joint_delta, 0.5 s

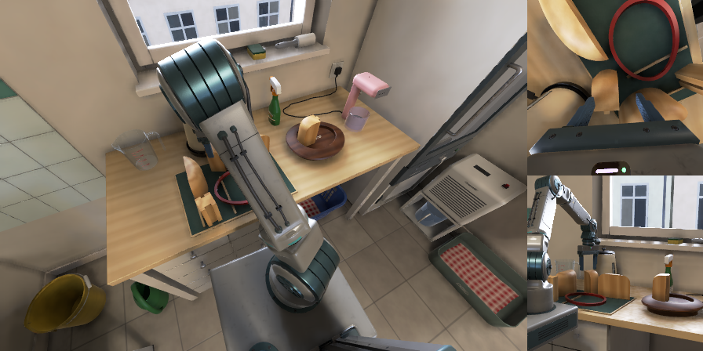R joints -29 32 -25 96 15 56 108, 573 100 154, -2 -1 -100, -94 33 1, 75. Torso joints 573. Base. Head -22 53. Camera -8 122 696, 56 -23 -80, -37 -93 0

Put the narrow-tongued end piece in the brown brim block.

R525557511496531442492500 B500500500
